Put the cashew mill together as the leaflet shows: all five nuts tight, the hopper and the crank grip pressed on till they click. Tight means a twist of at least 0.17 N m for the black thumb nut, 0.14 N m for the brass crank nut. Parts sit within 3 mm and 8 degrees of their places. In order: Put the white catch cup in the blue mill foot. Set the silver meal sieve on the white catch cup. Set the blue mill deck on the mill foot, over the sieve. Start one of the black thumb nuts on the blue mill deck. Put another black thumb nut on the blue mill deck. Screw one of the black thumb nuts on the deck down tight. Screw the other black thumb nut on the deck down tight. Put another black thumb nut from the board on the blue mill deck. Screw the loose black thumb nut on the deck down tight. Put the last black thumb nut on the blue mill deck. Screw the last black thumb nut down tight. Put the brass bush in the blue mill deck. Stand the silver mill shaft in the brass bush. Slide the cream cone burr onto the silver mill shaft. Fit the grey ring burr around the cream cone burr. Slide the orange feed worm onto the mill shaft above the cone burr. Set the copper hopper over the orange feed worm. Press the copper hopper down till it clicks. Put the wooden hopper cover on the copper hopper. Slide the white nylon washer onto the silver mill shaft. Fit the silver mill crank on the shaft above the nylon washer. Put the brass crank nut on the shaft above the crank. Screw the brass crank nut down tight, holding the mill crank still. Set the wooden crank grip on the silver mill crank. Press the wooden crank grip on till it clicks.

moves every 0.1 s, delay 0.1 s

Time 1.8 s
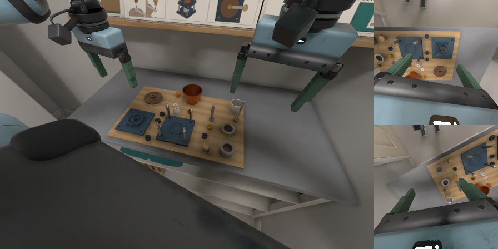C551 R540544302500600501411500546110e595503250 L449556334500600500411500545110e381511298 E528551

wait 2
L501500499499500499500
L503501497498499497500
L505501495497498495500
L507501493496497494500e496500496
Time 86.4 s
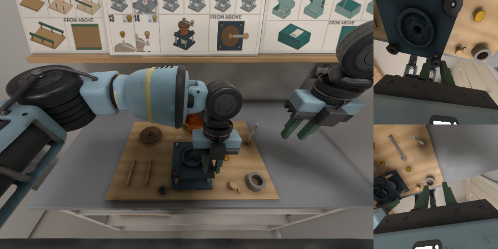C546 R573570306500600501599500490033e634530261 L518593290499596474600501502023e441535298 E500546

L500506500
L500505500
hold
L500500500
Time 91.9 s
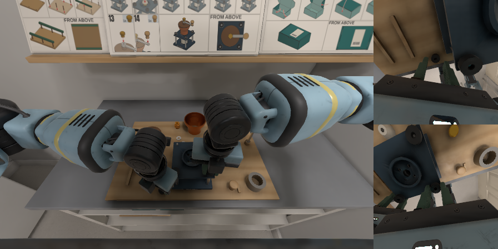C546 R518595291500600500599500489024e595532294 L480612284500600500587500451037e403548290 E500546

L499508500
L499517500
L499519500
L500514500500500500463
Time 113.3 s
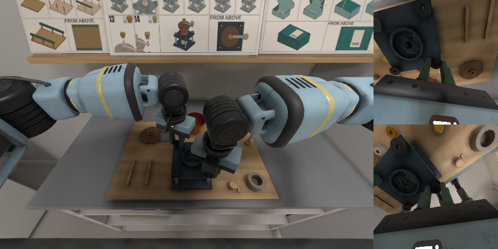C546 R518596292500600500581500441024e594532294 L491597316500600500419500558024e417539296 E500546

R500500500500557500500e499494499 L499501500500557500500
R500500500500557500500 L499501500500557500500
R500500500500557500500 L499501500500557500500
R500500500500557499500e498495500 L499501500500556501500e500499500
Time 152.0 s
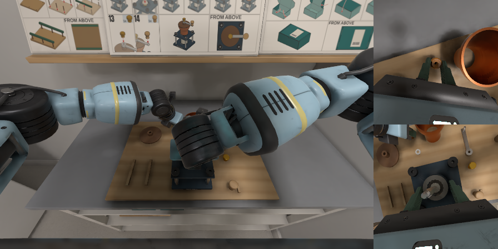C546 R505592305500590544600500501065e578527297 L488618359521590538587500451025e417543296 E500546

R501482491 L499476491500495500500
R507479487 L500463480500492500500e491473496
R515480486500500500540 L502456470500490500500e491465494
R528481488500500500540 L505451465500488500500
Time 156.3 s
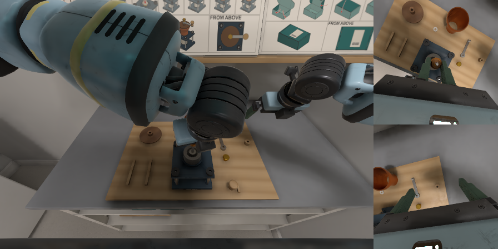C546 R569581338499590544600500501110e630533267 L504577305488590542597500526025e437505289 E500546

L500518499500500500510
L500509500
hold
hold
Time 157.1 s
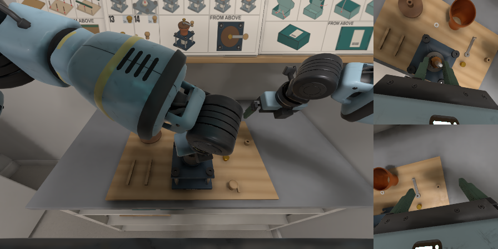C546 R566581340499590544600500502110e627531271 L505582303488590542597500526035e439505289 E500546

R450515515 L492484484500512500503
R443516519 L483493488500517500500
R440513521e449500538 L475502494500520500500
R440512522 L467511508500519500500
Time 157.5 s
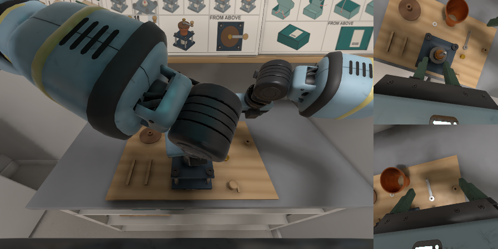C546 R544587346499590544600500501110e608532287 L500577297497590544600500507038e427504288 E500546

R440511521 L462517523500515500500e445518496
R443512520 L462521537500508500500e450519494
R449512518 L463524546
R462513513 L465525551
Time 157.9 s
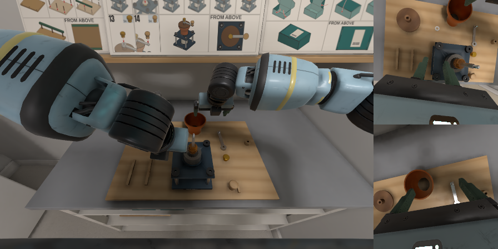C546 R519592355500590544600500501110e584535297 L484584308505590543599500489038e406512285 E500546

R476512509 L467525552
R490507505 L469526551
L469527551e485520498
R501500500 L470528547e491519500
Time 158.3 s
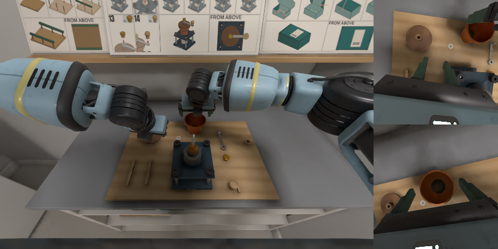C546 R509596358499590544600500501110e577538299 L471594328505590543599500489038e398521284 E500546

L472528542e494518501
R500500500 L479526530
L487521517
L495512507
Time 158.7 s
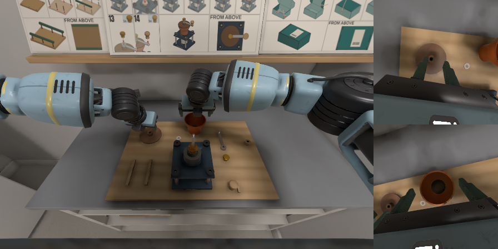C546 R509596358499590544600500501110e578538299 L458608346505590543599500489038e394530284 E500546

hold
hold
hold
R500511500 L500508500
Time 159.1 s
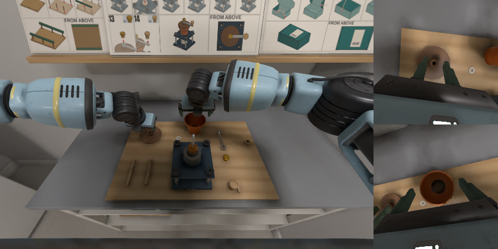C546 R509596358499590544600500501110e577538299 L458610347505590543599500489038e394530285 E500546

R500521499 L500516500
R499523499 L500518500
R499517500501500500460 L501513500500500500462
R500510500500500500460
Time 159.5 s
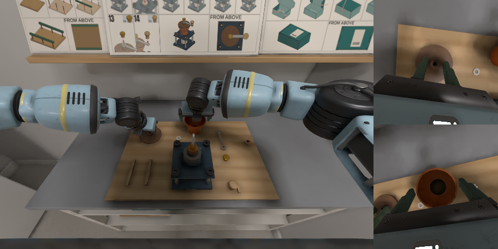C546 R509605358499590544600500501103e577542299 L458616346505590543599500489033e395534286 E500546

R500503500500500500460 L500502500
R500502500500500500490
R500502500500500500490 L500500500
R500502500500500500490
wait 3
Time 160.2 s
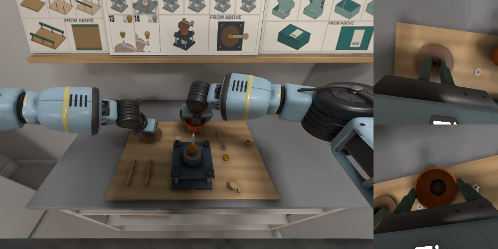C546 R509605358500589545600500501100e577543299 L458616347505590543599500489021e395534286 E500546

hold
R499490497e500490500
R499476492
R497459484
R496451475
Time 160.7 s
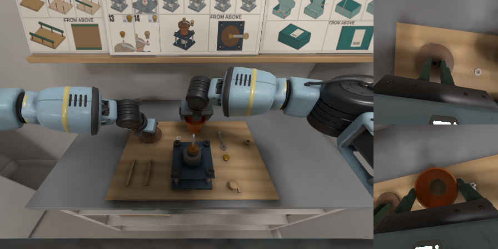C546 R509598355500589545600500501100e578539299 L458616346505590543599500489021e395534286 E500546

R496445469
R495445466e506467493
R495445464499500500500e503466492
R495446462e503467491
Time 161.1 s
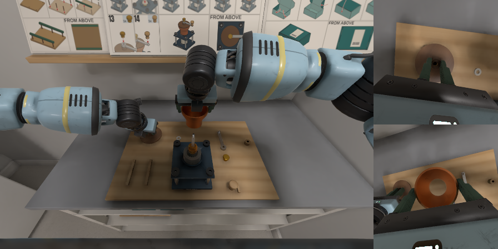C546 R507573340499589545600500501100e581523296 L458616347505590543599500489021e395534286 E500546

R496448459e502470490
R496451456e501470489
R496458454e499472489
R497466453e497474489
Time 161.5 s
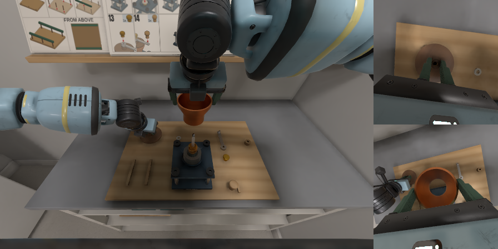C546 R505554323499589545600501501100e582513292 L458616346505590543599500489021e395534286 E500546

R498484458
R499498467
R500514480
R499526490
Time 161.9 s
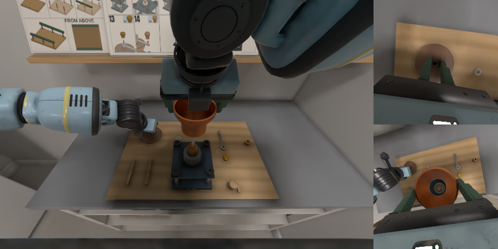C546 R505550307499590545600500501100e582506290 L458617347505590543599500489021e395534286 E500546

R499539497
R500545499e499520509
R500540499e500516507
R500528499
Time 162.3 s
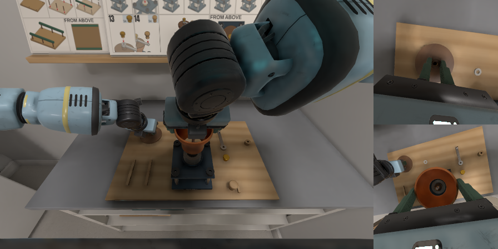C546 R505566306499590544600500501100e581512292 L458616346505590543599500489021e395534286 E500546

R500514500
R500505500
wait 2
R501501500
R501502500
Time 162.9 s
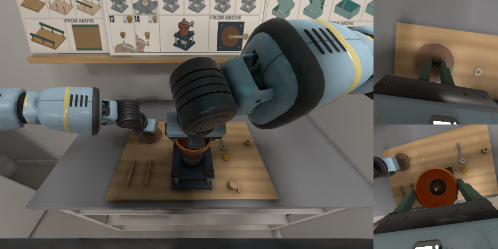C546 R505572306499590544600500501100e581516294 L458617347505590543599500489021e395534286 E500546

R501503500
R500503500
R500505500
R500506499
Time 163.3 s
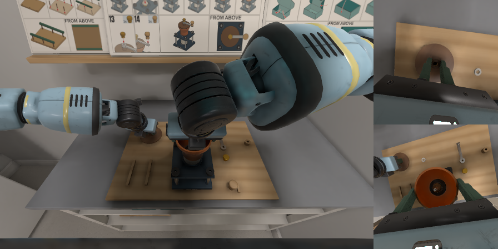C546 R505573306499590544600500501100e581517294 L458617347505590543599500489021e395534286 E500546

R500504499
hold
hold
R500506500
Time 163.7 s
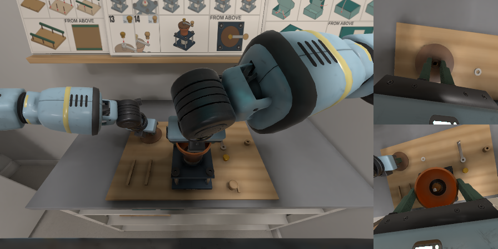C546 R505575306499590544600500501100e581518295 L458617347505590543599500489021e395534286 E500546

R500513500
R500513500
R500510500500500500510
R500505500500500500509
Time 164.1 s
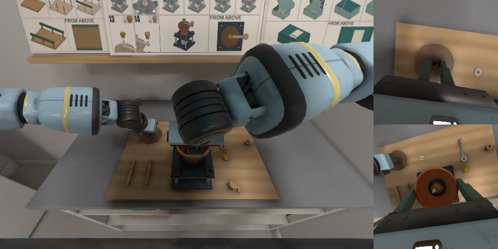C546 R505579306499590544600500501100e581520295 L458617347505590543599500489021e395534286 E500546

hold
R500500500
R500499500
R500494500
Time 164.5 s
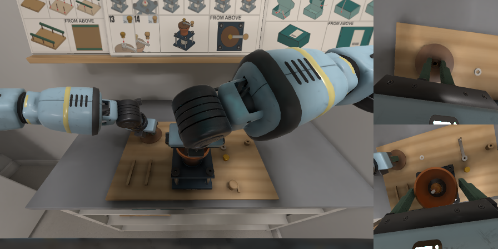C546 R505580306499590544600500501109e580521296 L458617347505590543599500489021e395534286 E500546

R500489501
R500487501
R500488501500500500478
R500492501
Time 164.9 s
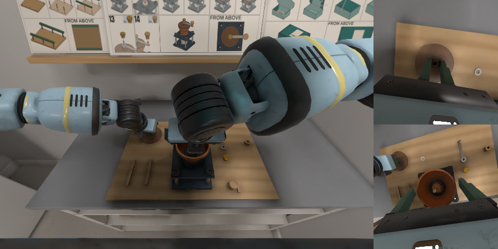C546 R505576306499590544600500501109e581519295 L458617347505590543599500489021e395534286 E500546

hold
hold
R500501500
R500504500
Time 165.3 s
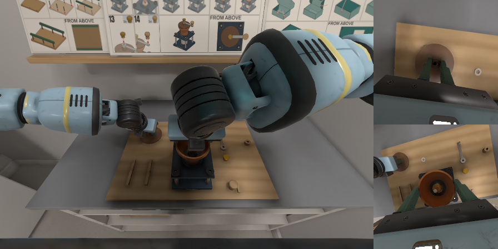C546 R505574306499590544600500501087e581518295 L458617347505590543599500489021e395534286 E500546

R500507500
R500508500
R500507500
R500508500
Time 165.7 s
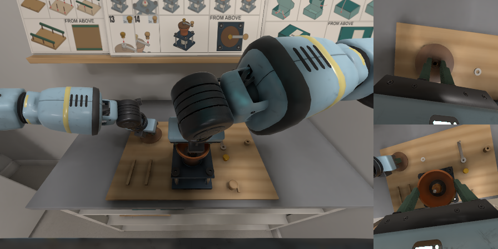C546 R505576307499589545600500501087e581519295 L458617347505590543599500489021e395534286 E500546

R500509500
R500510500
hold
hold
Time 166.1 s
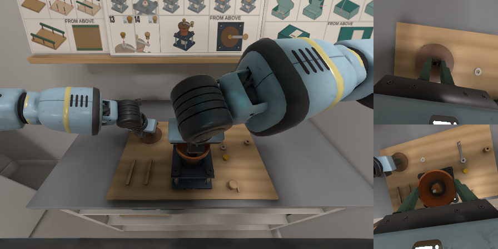C546 R505576307500589545600500501087e580519295 L458617347505590543599500489021e395535286 E500546

R500503500
R500497500 L500498501
R500488502498498501500 L503488498
R501481506497496500460 L507475494500499500500
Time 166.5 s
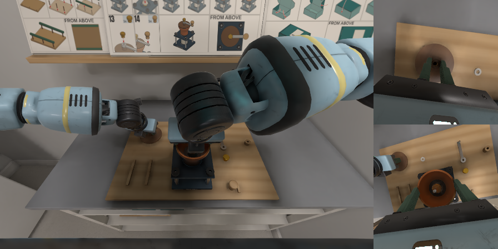C546 R505574306499590544600500502087e581518294 L458615346505590543599500489021e395533285 E500546

R504483515495494500460e512495496 L515463487
R507491525493492500460e515502497 L522455481500498500500
R512504535492490499470e516511499 L527450477500498500500
R517518539491489499500 L528450475499498500500e514468498
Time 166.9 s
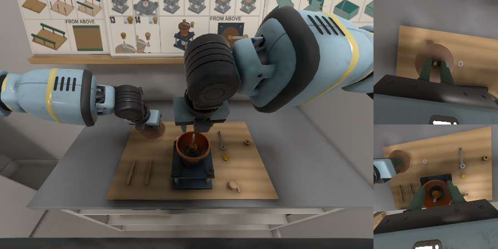C546 R508571317496594534599499514041e587519294 L467596339504590544600500491021e397523285 E500546

R521528538492489499500 L528447475499497500500
R525536535492489498500 L530446475
R527544528492489498500 L531451473499498500500
R529545523492489498500 L532452471500497500500e526468495
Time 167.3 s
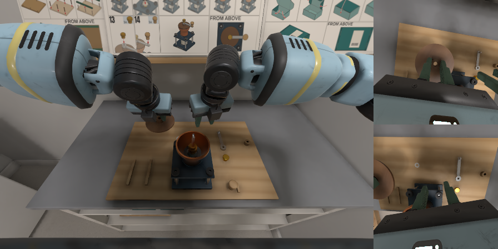C546 R517583331494597522596500528040e592528294 L478576330503590543600500494021e403513284 E500546

R533546514492489497500 L535458467500497500500e531469495
R535546505492488497500 L539465463500497500500e535472496
R535540495493488496500 L539477463500497500500e538477497
R532535487493489496500 L537491465499497500500e538483498
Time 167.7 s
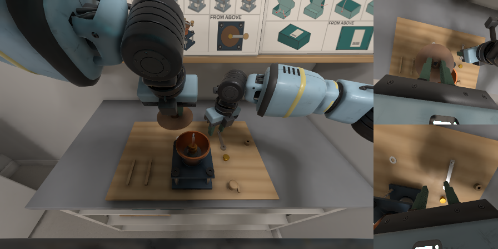C546 R533605335496600508589500547040e601541292 L496558313500590544600500500021e420497282 E500546

R523526485494491496500 L527503474
R513517489496494497500 L516508484500499500500
R505510494497497498500 L506509492
hold
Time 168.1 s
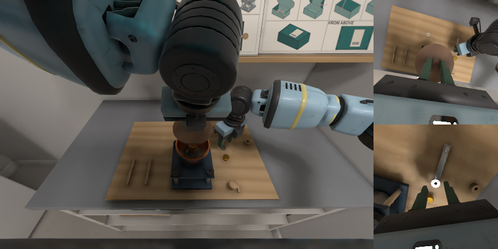C546 R540613330500600501583500555040e604545290 L504560305499590544600501502021e429494282 E500546

hold
hold
hold
R500500500 L502502501
L503504501
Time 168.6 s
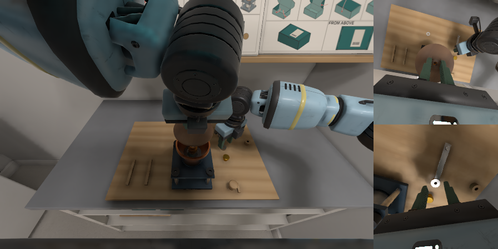C546 R540613330500600500584500555040e604545290 L504560305499590544600500502021e429495282 E500546

L502505501
L500505500
L500506500
L500506500
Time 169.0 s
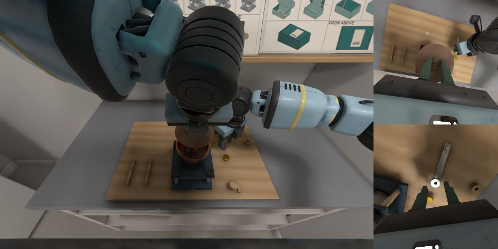C546 R540613330500600500584499555040e604545290 L505563305499590544600500502021e430496283 E500546

L500506500
L500505500
L500505500
L500506499
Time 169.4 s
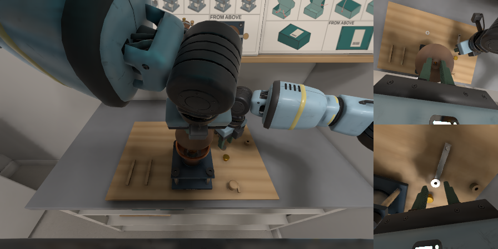C546 R540613330500600500584499555040e604545290 L505565305499590544600500502021e430497284 E500546

L500506499
L500504500
hold
hold
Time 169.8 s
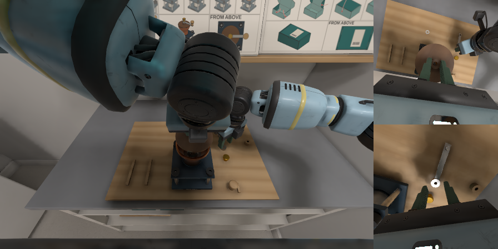C546 R540613330500600500584499555040e604545290 L505567305499590544600500502021e431497284 E500546

L500509500
L499517500
L499518499
L500513499500500500511e503503502
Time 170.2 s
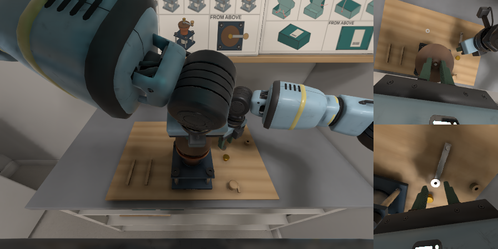C546 R540613330500600500584499555040e604545290 L505572305499590544600500502021e431499286 E500546

L500507499e502499500
L500502500
hold
R500502500 L500499500
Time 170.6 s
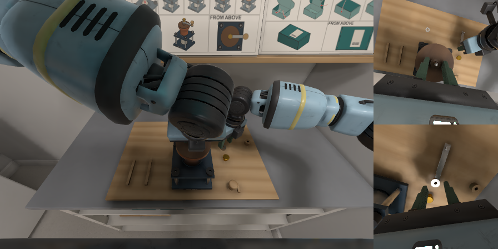C546 R540613330500600500584499555040e604545290 L504575305499590544600500502032e432500286 E500546

R500507500 L500491501
R500513499 L500484505499500500500
R500514499 L500486518498500500500
R500511500500500500460 L499495532497500500500
